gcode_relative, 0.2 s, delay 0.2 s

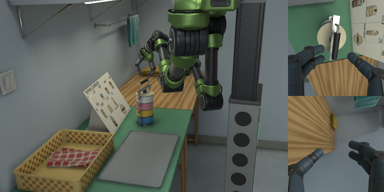R 334 -614 276, 52 -82 -23, 11 -20 97, 50, tips 0 -34 145, 12 33 147, -12 33 147. L 469 -321 312, 15 -4 -99, 98 -10 15, 45, tips 0 32 145, 12 -31 146, -12 -30 146. Base. Camera -179 1285 787, 36 -87 -33, -93 -37 -4

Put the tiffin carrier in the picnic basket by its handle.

T1 G91 G1 X0.0 Y0.0 Z0.0 A0.0 B0.0 C0.0 S50.4
T2 G91 G1 X0.4 Y0.1 Z-0.1 A0.0 B0.0 C0.0 S45.1
